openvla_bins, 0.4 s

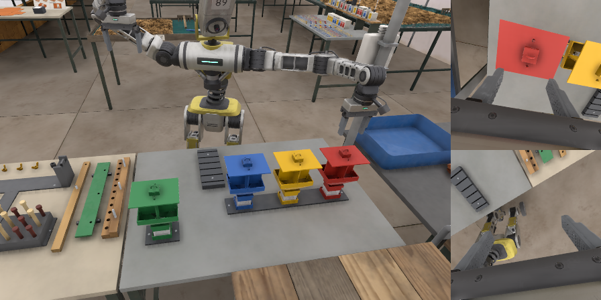R -387 -391 1030, -3 79 61, -99 -9 8, 110. L 457 -70 974, -3 79 61, -99 7 -14, 70. Base. Camera 1651, 3 -79 -61

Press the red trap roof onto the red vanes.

128 128 128 128 128 128 255 133 98 148 128 128 128 163 128 128 128
